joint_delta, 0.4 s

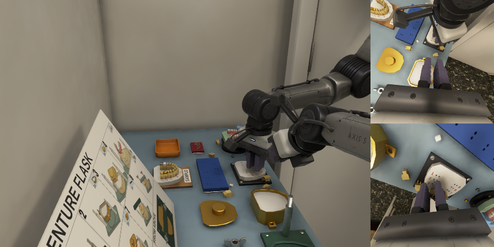R joints 21 2 -40 72 13 -89 -22, 459 -40 50, 0 -4 -100, 86 -51 2, 14. L joints 34 42 -79 109 28 -34 19, 413 74 147, 39 -60 -70, -85 -53 -1, 10. Torso joints 498. Base. Camera 474 751 501, 21 -90 -39, -97 -22 -1

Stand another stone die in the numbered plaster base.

R501496496482495511501494 L500501500501500500500501
